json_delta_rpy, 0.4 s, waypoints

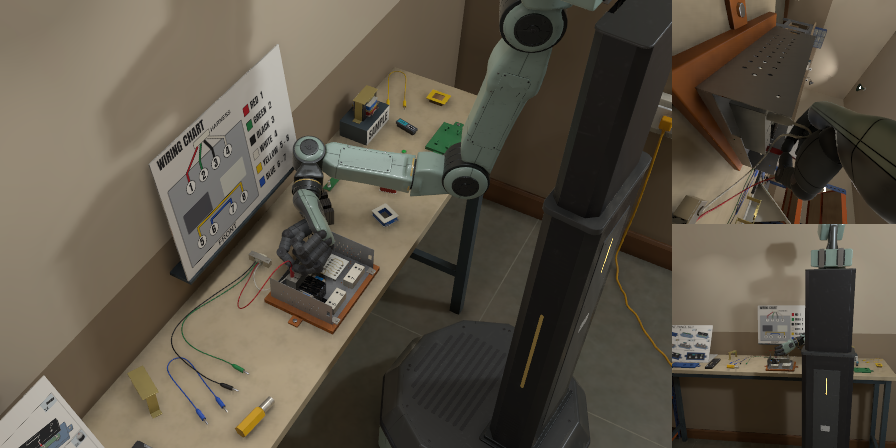R 341 408 81, 7 91 -40, -99 10 5, 0, tips 21 47 128, 25 66 129, 8 52 84, -13 50 73. Base. Camera -428 1306 1472, 40 -56 -73, -81 -59 0

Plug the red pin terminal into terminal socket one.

{"arm": {"position": {"x": -1.7, "y": -3.6, "z": 23.6}, "rotation": {"roll": 0.3, "pitch": 0.0, "yaw": 0.0}, "grip": 0.05, "thumb": {"thumb_x": 1.7, "thumb_y": -7.5, "thumb_z": 1.3}, "index": {"index_x": -1.6, "index_y": 7.1, "index_z": 1.6}, "middle": {"middle_x": 0.0, "middle_y": 0.2, "middle_z": 6.0}, "ring": {"ring_x": 0.0, "ring_y": -1.0, "ring_z": 6.0}}}
